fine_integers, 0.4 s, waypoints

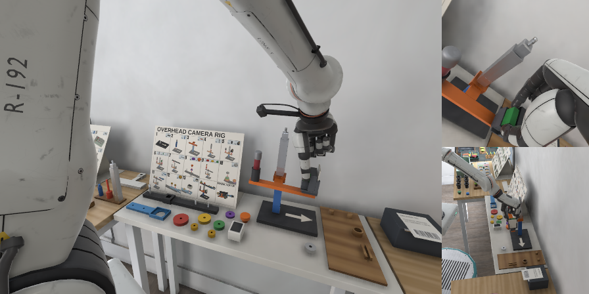R 653 -57 232, 6 -14 -99, 96 29 2, 20, tips 21 37 176, 22 94 178, 9 64 89, -14 61 79, -31 60 72. Camera 74 -211 481, 72 62 -31, 65 -76 1
65293,-5656,23159,17970,24090,-1110,1983,2149,3746,17620,2164,9357,17804,941,6361,8898,-1429,6125,7934,-3116,5955,7204

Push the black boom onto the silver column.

64982,-4748,25145,17970,24073,-1107,2772,2149,3246,17620,2164,9957,17804,941,6261,9699,-1429,5925,8534,-3128,5738,7617
